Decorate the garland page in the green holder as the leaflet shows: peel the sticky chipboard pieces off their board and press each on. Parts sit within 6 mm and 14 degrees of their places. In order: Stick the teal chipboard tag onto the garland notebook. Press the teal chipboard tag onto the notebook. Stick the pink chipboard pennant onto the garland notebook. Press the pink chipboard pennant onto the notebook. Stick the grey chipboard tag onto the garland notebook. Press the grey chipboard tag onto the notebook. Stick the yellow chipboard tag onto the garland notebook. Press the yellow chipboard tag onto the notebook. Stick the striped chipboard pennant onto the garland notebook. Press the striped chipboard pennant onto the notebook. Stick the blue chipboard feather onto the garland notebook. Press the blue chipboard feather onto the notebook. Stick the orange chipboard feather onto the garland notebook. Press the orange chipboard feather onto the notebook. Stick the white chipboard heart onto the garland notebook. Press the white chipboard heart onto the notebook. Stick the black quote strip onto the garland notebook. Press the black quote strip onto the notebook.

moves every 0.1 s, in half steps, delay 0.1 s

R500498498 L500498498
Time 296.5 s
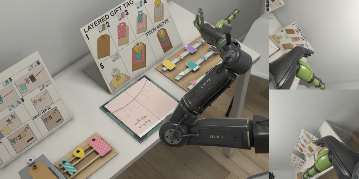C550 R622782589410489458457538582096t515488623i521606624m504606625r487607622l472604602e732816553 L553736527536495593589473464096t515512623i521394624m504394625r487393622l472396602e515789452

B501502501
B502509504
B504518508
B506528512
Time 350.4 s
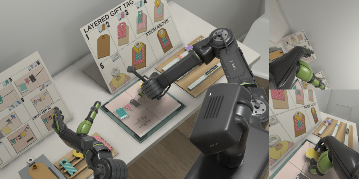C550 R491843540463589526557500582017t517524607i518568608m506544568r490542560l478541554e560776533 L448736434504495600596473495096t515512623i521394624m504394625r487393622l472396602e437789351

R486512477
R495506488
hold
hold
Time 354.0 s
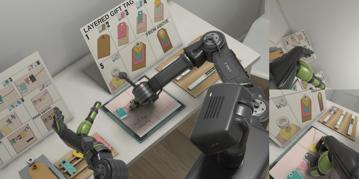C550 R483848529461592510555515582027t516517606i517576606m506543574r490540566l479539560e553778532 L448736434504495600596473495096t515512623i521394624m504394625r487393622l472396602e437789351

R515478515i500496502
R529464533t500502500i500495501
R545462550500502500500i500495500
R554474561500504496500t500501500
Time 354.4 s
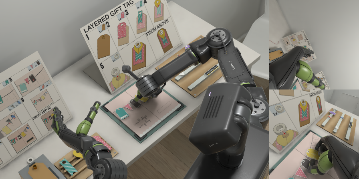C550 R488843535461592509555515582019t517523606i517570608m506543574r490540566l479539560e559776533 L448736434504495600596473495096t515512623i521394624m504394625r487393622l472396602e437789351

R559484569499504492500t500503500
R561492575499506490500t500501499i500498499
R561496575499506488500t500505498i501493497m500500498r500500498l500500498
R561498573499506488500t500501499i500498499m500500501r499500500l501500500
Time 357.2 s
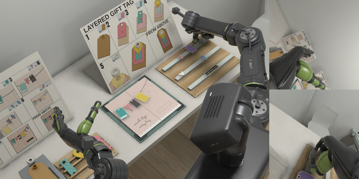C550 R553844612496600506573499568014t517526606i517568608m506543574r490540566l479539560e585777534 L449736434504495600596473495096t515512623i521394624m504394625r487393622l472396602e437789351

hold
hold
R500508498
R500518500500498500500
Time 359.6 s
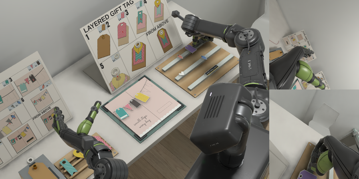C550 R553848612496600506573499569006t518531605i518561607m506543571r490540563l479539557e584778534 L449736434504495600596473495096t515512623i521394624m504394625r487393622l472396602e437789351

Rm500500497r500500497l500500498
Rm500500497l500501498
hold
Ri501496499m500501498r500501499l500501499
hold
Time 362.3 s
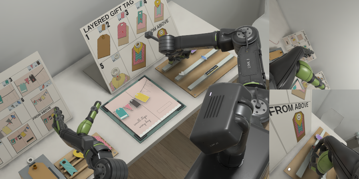C550 R523844579495600506560498580006t518532606i518561608m506544566r490542559l478541553e581775534 L449736434504495600596473495096t515512623i521394624m504394625r487393622l472396602e437789350

R437498428500486500500e458498500
R435496428498486500500i500498499m500500502r500500501e452498499
R435500428498486500500e447498497
R437502430500488500500e441496493
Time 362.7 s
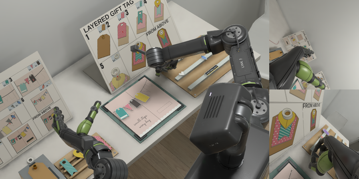C550 R508844564495600505551498586006t518531605i518561608m506544567r490542560l479540554e571774535 L449735434504495600596473495096t515512623i521394624m504394625r487393622l472396602e437789351

R442502435500490500500e441500491
R450504442e449504491
R462506455498498500500
R471504467
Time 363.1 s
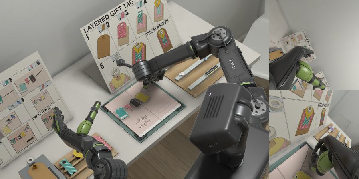C550 R494845550495600505544498590006t518531605i518561608m506544568r490542560l479540554e558774533 L448736434504495600596473495096t515512623i521394624m504394625r487393622l472396602e437789351

R484502481
hold
hold
hold
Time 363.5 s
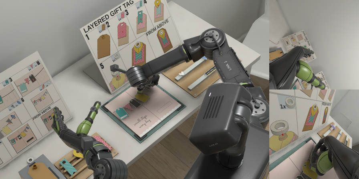C550 R490846545495600504544499590006t518531605i518561608m506544568r490542560l479540554e553774532 L448736434504495600596473495096t515512623i521394624m504394625r487393622l472396602e437789351

hold
hold
R502498500
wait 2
R502498500
hold
R502498500
R504504500492506505500
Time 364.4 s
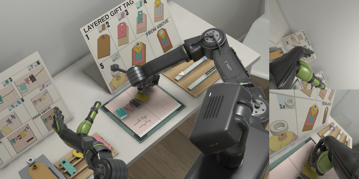C550 R490846546495600504544499590006t518531605i518561608m506544568r490542560l479540554e554774532 L448736434504495600596473495096t515512623i521394624m504394625r487393622l472396602e437789351

R504510500485510509500
R504512500487508507500
R504512500492504503500
R502506498
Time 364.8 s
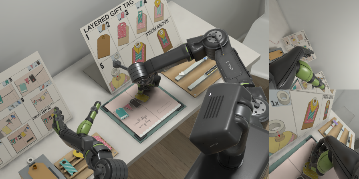C550 R491849545490599496549508587006t518531605i518561608m506544568r490542560l479540554e556776533 L448736434504495600596473495096t515512623i521394624m504394625r487393622l472396602e437789351

hold
hold
hold
Rt500500501r500500501
Rt500500501i500499500r500500501
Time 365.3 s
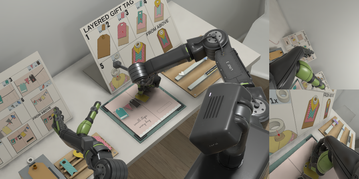C550 R491850545490599495549509587006t518531605i518561608m506544568r490542560l479540554e556776533 L448736434504495600596473495096t515512623i521394624m504394625r487393622l472396602e437789351

Rt500499500i500501500r500500499
Rt500497499i500504500r500500499
Rt500495500i500505500
Rt500496501
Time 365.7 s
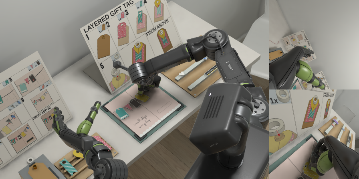C550 R491850545490599495549509587008t518530606i518562608m506544568r490542560l479540554e556776533 L448736434504495600596473495096t515512623i521394624m504394625r487393622l472396602e437789351

Rt500498500
hold
hold
hold
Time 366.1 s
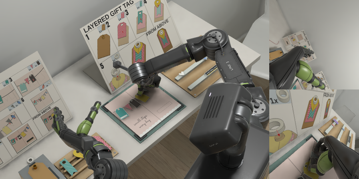C550 R491850545490599495549509587013t518527606i518566608m506544568r490541560l479540554e556776533 L448736434504495600596473495096t515512623i521394624m504394625r487393622l472396602e437789351

hold
hold
R502496500510500497500
R502496500519500490500
R500494498525500486500
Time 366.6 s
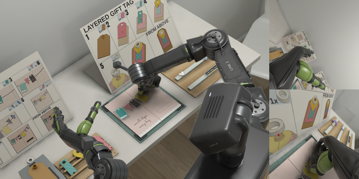C550 R491849546491600498549506587013t518527606i518566608m506544568r490541560l479540554e555776532 L448736434504495600596473495096t515512623i521394624m504394625r487393622l472396602e437789351

R500494498527502485500
R500494498527502487500
R502494500523500488500
hold
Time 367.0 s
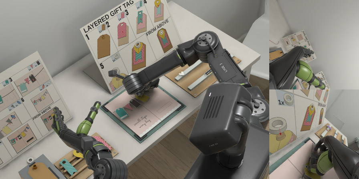C550 R491848546502598517549484586013t518527606i518566608m506544568r490541560l479540554e547776530 L448736434504495600596473495096t515512623i521394624m504394625r487393622l472396602e437789351

R502500500504500498500
hold
hold
Rt499501500
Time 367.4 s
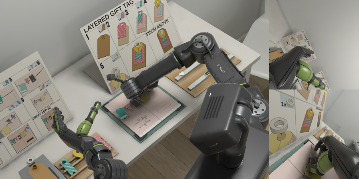C550 R491848546505597523548478585013t517526606i518566608m506544568r490541560l479540554e545776529 L448736434504495600596473495096t515512623i521394624m504394625r487393622l472396602e437789351

hold
hold
hold
Rt500501500i499499500m500499503r500499503l500499502
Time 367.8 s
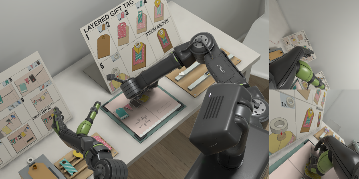C550 R491848546505597523548478585013t517527606i518566608m506544568r490541560l479540554e545776529 L448736434504495600596473495096t515512623i521394624m504394625r487393622l472396602e437789351

R502500498t501504501i500495500m500499507r500499506l500499505
R502500496r500499506l500499505
R499500494t500504500i500495500
R499500494t500504500i501495500
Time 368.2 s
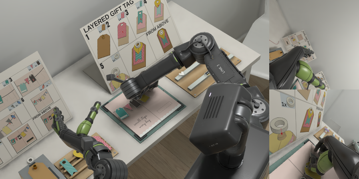C550 R491848546505597523548478585008t518529607i518562608m506543574r490540565l479539558e544776529 L448736434504495600596473495096t515512623i521394624m504394625r487393622l472396602e437789351

R499500494i501495500
R499502494t500499500i501495500
R499502494t500497500i501495500
R497500494i500495500
